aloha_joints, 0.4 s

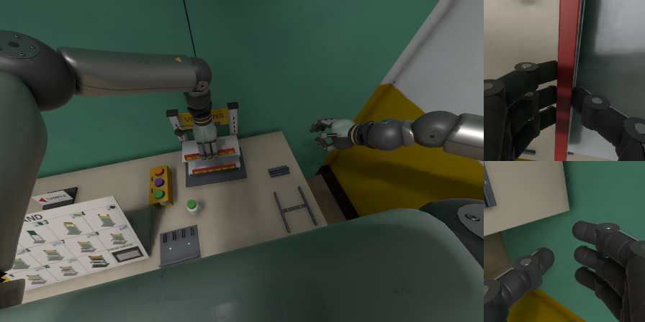R joints 58 100 -81 133 -24 -20 108, 481 -388 282, 68 15 -72, 73 -7 68, 16, tips 0 -18 145, 23 16 147, 0 16 147, -23 16 147. L joints 101 2 -121 75 -66 26 -21, 537 9 221, -16 1 -99, 99 -7 -16, 5, tips 0 13 144, 23 -11 146, 0 -10 146, -23 -10 146. Torso joints 922. Base. Camera 123 -19 785, 52 -12 -84, -23 -97 0
[1.763, 0.032, -2.110, 1.314, -1.155, 0.462, -0.359, 0.04, 0.000, 0.013, 0.144, 0.023, -0.011, 0.146, 0.000, -0.010, 0.146, -0.023, -0.010, 0.146, 1.015, 1.751, -1.417, 2.315, -0.425, -0.356, 1.891, 0.13, 0.000, -0.018, 0.145, 0.023, 0.016, 0.147, 0.000, 0.016, 0.147, -0.023, 0.016, 0.147, 0.922, 0.000, 0.000, 0.000]

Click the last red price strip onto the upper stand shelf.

[1.747, 0.024, -2.124, 1.297, -1.136, 0.443, -0.379, 0.00, 0.000, -0.020, 0.125, 0.023, 0.008, 0.137, 0.000, 0.010, 0.135, -0.023, 0.012, 0.135, 1.015, 1.752, -1.417, 2.316, -0.425, -0.356, 1.891, 0.13, 0.000, -0.018, 0.145, 0.023, 0.016, 0.146, 0.000, 0.016, 0.146, -0.023, 0.016, 0.146, 0.922, 0.000, 0.000, 0.000]
